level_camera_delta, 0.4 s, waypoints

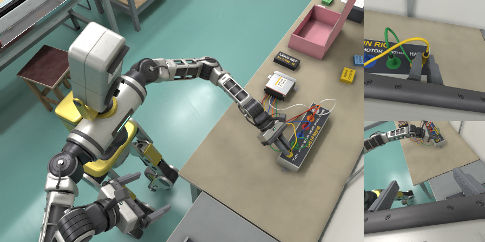R -133 750 267, 61 57 55, 68 -1 -74, 110. L 331 1079 536, 61 53 -59, -69 0 -72, 11. Base. Camera 1163, -6 84 54, 100 7 0

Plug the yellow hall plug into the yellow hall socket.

R500500500 L508506512499500501489 B500500500
